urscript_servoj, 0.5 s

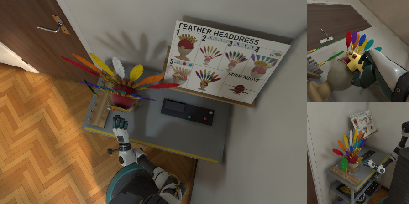R joints -14 11 69 -127 -69 120, 372 -381 149, 49 -85 -19, 42 4 91, 16, tips 17 25 107, 17 69 108, 7 43 74, -10 41 65, -22 39 59. Torso joints 449. Base. Camera 115 -297 1171, 16 -23 -96, -80 -60 1
servoj([-0.2360, 0.1924, 1.2070, -2.2198, -1.2097, 2.0934])
rq_move(211)
set_thumb([0.017, 0.025, 0.107])
set_index([0.017, 0.069, 0.108])
set_middle([0.007, 0.043, 0.074])
set_ring([-0.010, 0.041, 0.065])
set_little([-0.022, 0.039, 0.059])
set_torso([0.449])
set_base([0.000, 0.000, 0.0000])

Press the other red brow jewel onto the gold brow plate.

servoj([-0.3718, 0.1904, 1.3422, -1.8649, -1.1816, 2.1430])
set_index([0.017, 0.068, 0.108])
set_middle([0.007, 0.044, 0.073])
set_ring([-0.010, 0.040, 0.066])
set_little([-0.021, 0.039, 0.059])
set_base([0.000, 0.000, -0.0001])
